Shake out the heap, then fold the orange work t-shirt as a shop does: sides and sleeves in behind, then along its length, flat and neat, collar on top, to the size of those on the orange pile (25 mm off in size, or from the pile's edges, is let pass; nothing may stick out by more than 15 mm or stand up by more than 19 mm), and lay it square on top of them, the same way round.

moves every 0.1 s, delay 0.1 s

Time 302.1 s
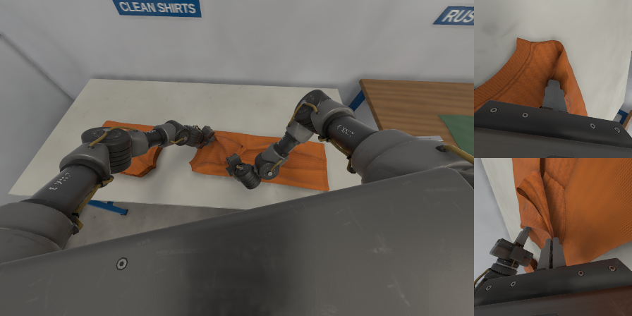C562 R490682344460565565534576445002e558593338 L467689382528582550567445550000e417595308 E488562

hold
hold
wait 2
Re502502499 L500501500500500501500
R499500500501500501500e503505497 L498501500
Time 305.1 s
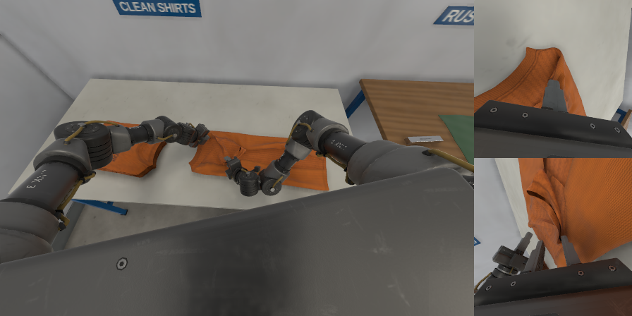C562 R489680343458556571528583451033e559605330 L462682379527582550568447551000e406589307 E488562

hold
hold
hold
R504497495499500499500e506502499 L507496499
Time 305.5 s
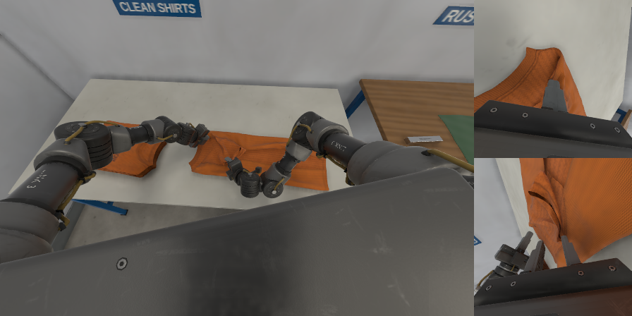C562 R490680342458556572528583451033e559605330 L462682379527582550568447551000e406589307 E488562

R508494489497499497500e513503498 L516492498
R514490482494499495500e520503498 L527487497
R519487477492499493500e525503497 L534485496
R526486476491499492500e532502496 L537487495
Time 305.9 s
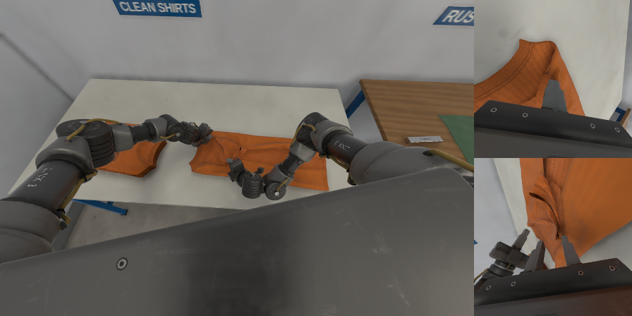C562 R494677336461562568532578447033e567606329 L469678378528582550568447551000e410587310 E488562

R531487478490498491500e541501494 L536491494
R534489481490497490500e555503488 L533496493500501501500
R534490483490497490503e567508475 L530499493
R526492488493498493500e561512467 L521500495500502501500
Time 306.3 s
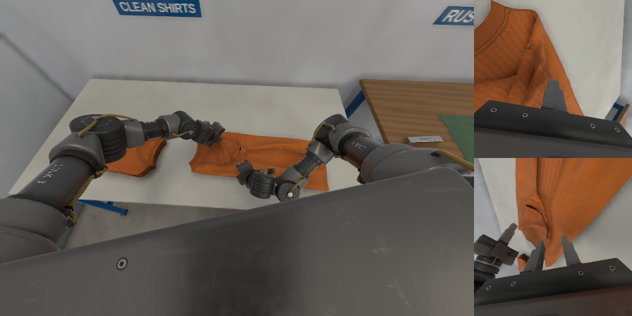C562 R506672328468576557544565438033e588607324 L484675376527582550568447550000e419587312 E488562

R518495493496498496500e546514465 L512500497
R510497493497498497500e535521459 L507501497500501501500
R509497495497499497500e531527449 L506501497
R509496496497499498500e524532438 L507501498
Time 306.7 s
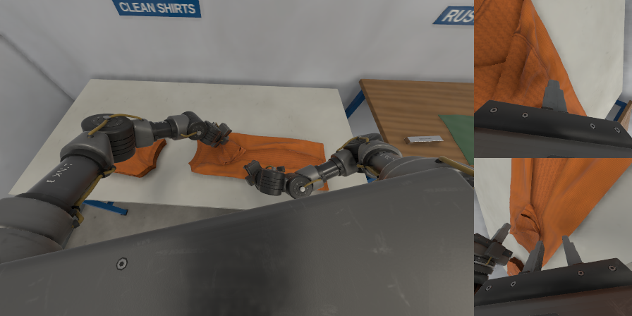C562 R513670324472582550550557435036e603616306 L489676374527583549570448549000e422588312 E488562

R509496498498499498500e514536427 L508500498500501500500
R513496499498499497500e503538417 L508501497500501501500
R517496499498499496500e487538406 L507501496
R521497499497499495500e475532410 L507502496500501501500
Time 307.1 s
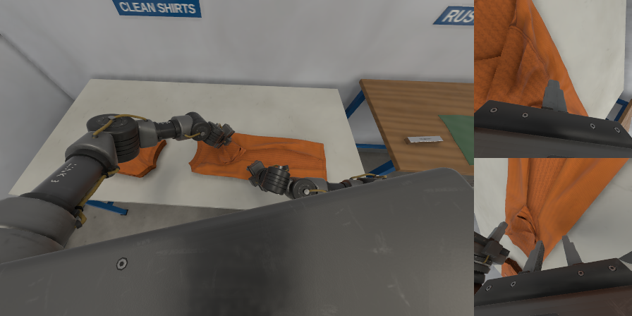C562 R518668322475585546554552433036e604632272 L492676374527583549571449549000e424588312 E488562

R523499498496500495500e469521427 L508502496
R523498499496500495500e475511453 L508502497500501501500
R525497499496499495503e482505471 L508503497500501501500
R531498498495498493500e489503482 L508505496500502501500
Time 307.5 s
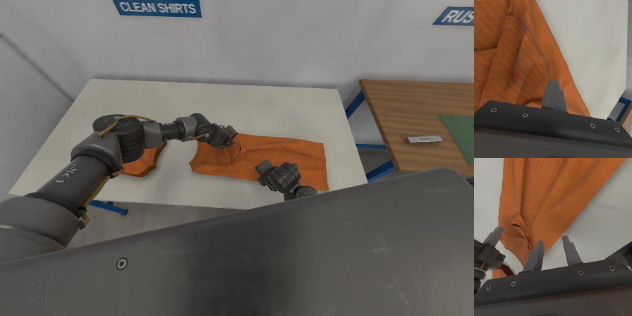C562 R527668321480589540558544431036e593638247 L495677372527583549572449548000e428589313 E488562

R531499497494498493500e495501490 L508505494500502501500
R525499498495499495500e500500498 L505504495500501501500
R515499499497500497500e502499501 L502503497
R506499500
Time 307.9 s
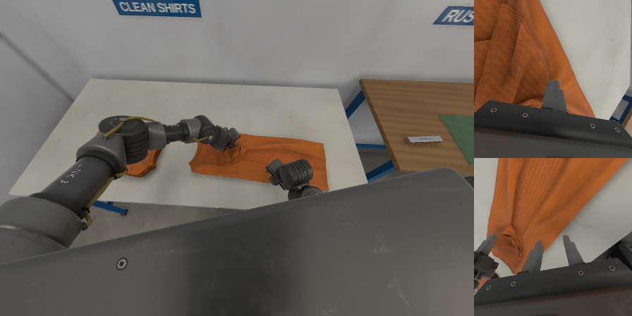C562 R539667319487593533563534430039e591638243 L498679370526584548574450546000e430590312 E488562

hold
hold
hold
L502505495
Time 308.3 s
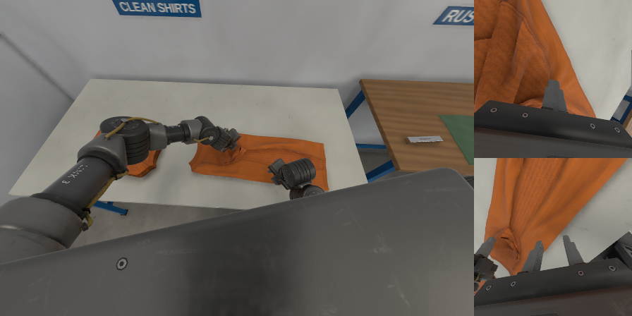C562 R539667319488594533563533430039e592638244 L498679370526584548574450546000e430590312 E488562

L505511490
R500500500 L511512483
L516508478500501500500
L523506470
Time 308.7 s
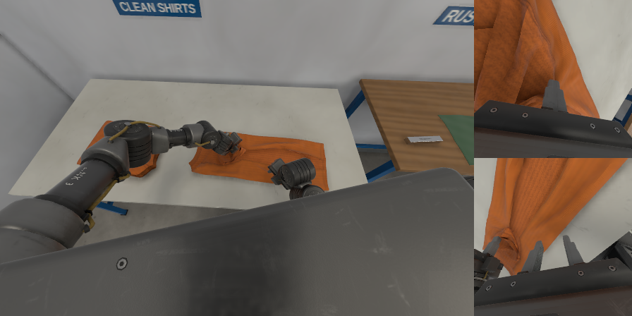C562 R540667319488594533563533430039e592638244 L501683365526584548574450546000e431593310 E488562

L527506465
L531505463
L529504464
L522495474e512503498
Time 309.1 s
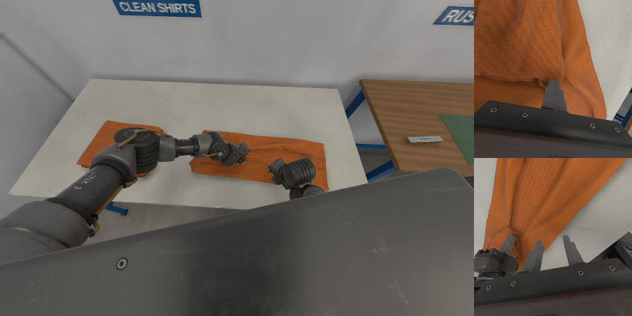C562 R539667319488594533563533430039e592638244 L512685351527584548574450546000e437599307 E488562

L511486485e504495503
L504478495
L501479498
L500486500
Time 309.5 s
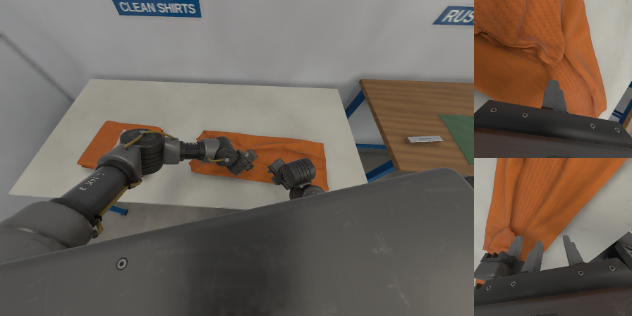C562 R539667319488594533563533430039e592638244 L516679345527584548574450546000e437596309 E488562

L500494500
hold
hold
hold
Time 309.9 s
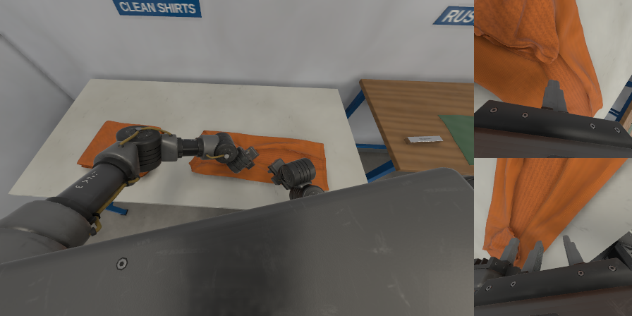C562 R539667319488594533563533430039e592638244 L516677345527584548574451546000e436595309 E488562

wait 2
B501500497
B502500490
B503500480
B505500471
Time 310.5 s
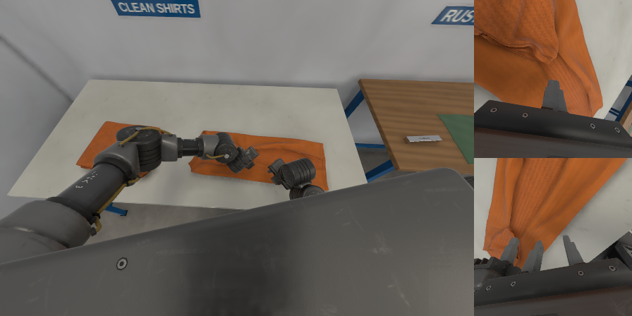C562 R540667319488594533563533430039e592638243 L516677345527584548574450546000e437595310 E488562

R501500500 L501500500 B507500463
B508500455
L501500501 B509500447
L501500500 B510499440
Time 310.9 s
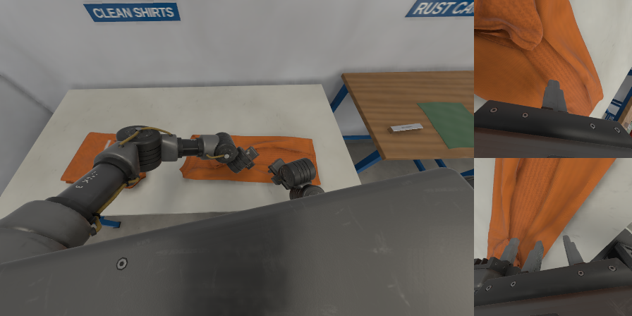C562 R540667319488594533563533430039e592638242 L516677345527584547574451546000e438595311 E488562

R501500499 B512499434
B513499428
B514499424
B514499419
